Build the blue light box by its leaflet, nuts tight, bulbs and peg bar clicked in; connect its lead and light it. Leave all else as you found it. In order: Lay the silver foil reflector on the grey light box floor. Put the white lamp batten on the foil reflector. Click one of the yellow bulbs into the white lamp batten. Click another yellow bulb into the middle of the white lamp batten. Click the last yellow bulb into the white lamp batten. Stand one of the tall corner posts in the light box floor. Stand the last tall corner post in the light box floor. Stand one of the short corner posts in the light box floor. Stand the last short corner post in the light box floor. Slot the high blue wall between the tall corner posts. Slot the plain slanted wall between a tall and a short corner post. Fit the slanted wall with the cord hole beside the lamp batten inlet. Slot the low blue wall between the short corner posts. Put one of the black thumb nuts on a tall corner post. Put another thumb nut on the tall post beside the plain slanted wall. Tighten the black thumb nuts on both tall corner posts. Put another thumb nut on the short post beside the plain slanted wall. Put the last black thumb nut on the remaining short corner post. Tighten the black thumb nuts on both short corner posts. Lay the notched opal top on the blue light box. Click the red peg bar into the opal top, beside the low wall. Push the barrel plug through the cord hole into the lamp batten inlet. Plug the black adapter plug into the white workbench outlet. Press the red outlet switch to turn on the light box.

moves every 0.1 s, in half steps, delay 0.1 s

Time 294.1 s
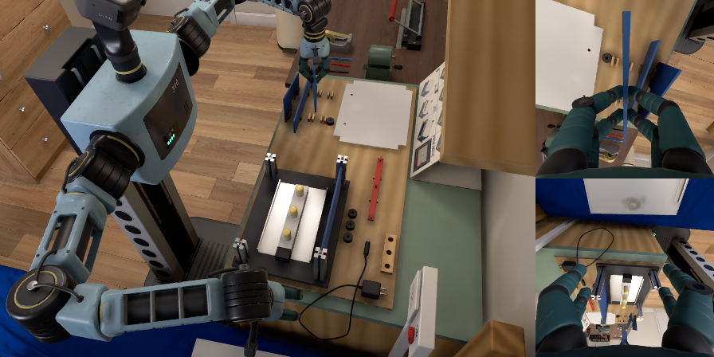C553 R482697323506595531402500519099t518442631i519558631m481558631r481442631e402649307 L519705498500600501400500497000t519508630i519494631m481494630r481508630e462657551

L478464369497422500500
L475470369497422500500e575442437
L477470370497422500500e571438429
L477470370498422499500
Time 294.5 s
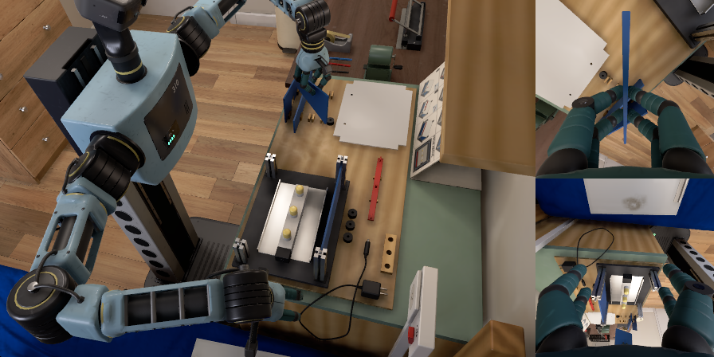C553 R482698323506595531402500519099t518442631i519558631m481558631r481442631e402649307 L515698477500600501411500455000t519508630i519494631m481494630r481508630e474648543

L477470367498422499500
L476468365497422500500
L476470365497426500500
L475470366497434500500e545446387
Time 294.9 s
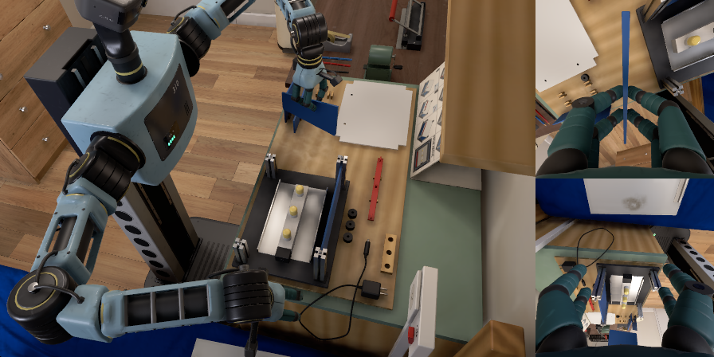C553 R482698323506595531402500519099t518442631i519558631m481558631r481442631e402649307 L512693455500600501438501421000t519508630i519494631m481494630r481508630e485638529

L476472377497446500500
L479476393498456499500
L486484419498470499500
L490492443498480499500
